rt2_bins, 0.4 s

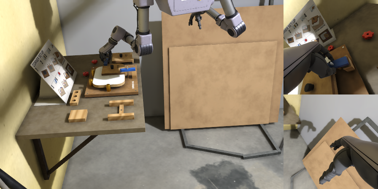R 384 -324 207, 0 -1 -100, 100 8 0, 96, tips 15 -12 123, 26 105 124, 5 106 126, -11 40 66, -27 38 59. L 394 377 67, 0 0 -100, -14 -99 0, 9, tips 13 -29 124, 22 -62 126, 5 -45 63, -12 -43 55, -28 -40 51. Base. Camera -1470 836 876, 81 -31 -50, -38 -92 -5

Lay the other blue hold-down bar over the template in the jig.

0 128 128 128 128 128 128 0 128 128 128 128 128 128 128 128 128 128 128 128 128 128 128 128 128 132 128 128 128 255 128 128 128 128 128 128 128 128 128 128 128 128 128 128 128 128 128 128
